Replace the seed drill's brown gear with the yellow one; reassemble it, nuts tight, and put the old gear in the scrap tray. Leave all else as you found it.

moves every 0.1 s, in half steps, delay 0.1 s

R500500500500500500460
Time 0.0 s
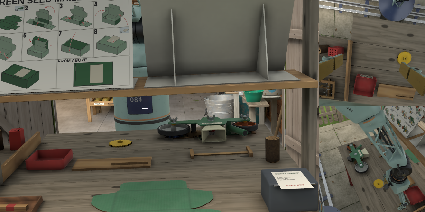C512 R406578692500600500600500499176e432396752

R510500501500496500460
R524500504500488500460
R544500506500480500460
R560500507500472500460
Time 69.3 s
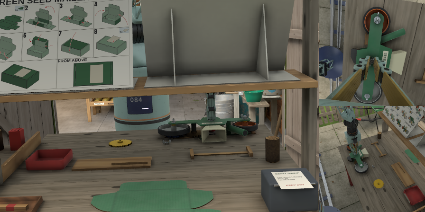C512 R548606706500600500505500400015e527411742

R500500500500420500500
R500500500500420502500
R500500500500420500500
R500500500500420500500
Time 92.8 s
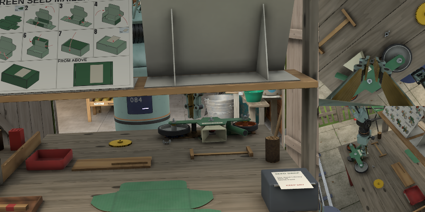C512 R528600686501600501433500574015e510410734

R476562474496514504500
R485574487496508502500
R495568493
R500552498
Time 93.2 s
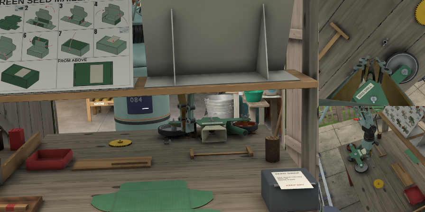C512 R522613680500600501443499582015e508420724

R502534502
R500520502
R500508500500500500500
R500502500
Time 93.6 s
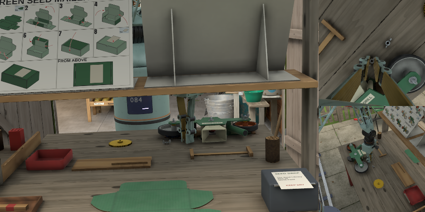C512 R522622680500600500443500582015e509426719

hold
hold
R500502500500500500517
hold
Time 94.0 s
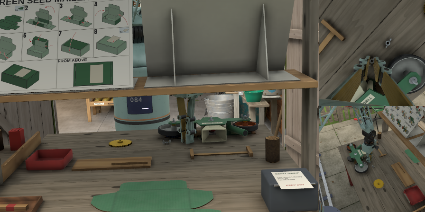C512 R522622680500600500443500582015e509426719

hold
hold
hold
hold
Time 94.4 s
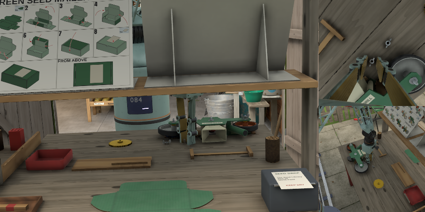C512 R522622680500600500443500582032e509427719

R500486500
R500464500
R506438503
R515420507500502500500
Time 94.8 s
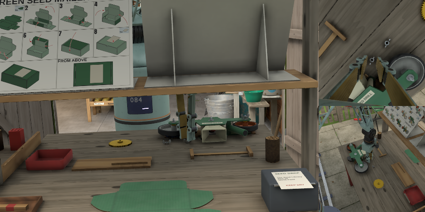C512 R522616680500600500443501582032e509424721

R533420515502506500500
R550436523502510502500
R572460530502512502500
R591480540502516500500
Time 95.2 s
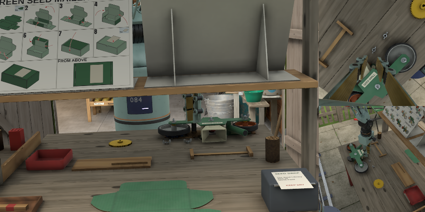C512 R531601684500600499448501585032e511412733

R599492543502516500500
R603500543502516498500
R602502545502518498500
R603502543500518498500
